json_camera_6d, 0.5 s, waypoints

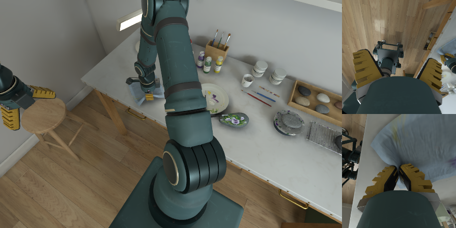R -108 -95 892, 0 52 86, -13 -85 51, 2. L -407 -9 526, 0 52 86, 51 -74 44, 87. Camera 1492, 0 -52 -86
{"right": {"position": [-0.108, -0.095, 0.892], "rotation": [-0.992, 0.106, -0.069, -0.126, -0.849, 0.513], "gripper": 0.002}, "left": {"position": [-0.407, -0.009, 0.526], "rotation": [-0.859, -0.438, 0.264, 0.511, -0.736, 0.443], "gripper": 0.087}}

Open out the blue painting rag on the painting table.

{"right": {"position": [-0.105, -0.091, 0.893], "rotation": [-0.991, 0.113, -0.074, -0.135, -0.848, 0.513], "gripper": 0.042}, "left": {"position": [-0.407, -0.009, 0.526], "rotation": [-0.859, -0.438, 0.264, 0.511, -0.736, 0.444], "gripper": 0.087}}
